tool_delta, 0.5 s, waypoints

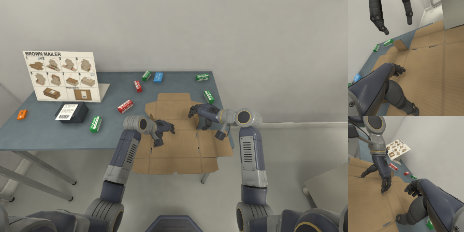R 107 543 420, -25 94 23, -69 -34 64, 67, tips 15 6 125, 21 88 126, 4 87 126, -12 88 122, -27 90 109. L -48 650 397, 0 100 0, -74 0 -68, 96, tips 15 13 123, 21 -106 124, 4 -107 125, -13 -106 122, -28 -104 102. Base. Head 0 50. Camera 690, 0 77 64, 100 0 0

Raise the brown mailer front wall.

R592423507482505491501t500500500i500500500m500500500l500499500 L462501516501500555500t500500500i500500500m500500500r500500500l500500501 B500500500 E499499
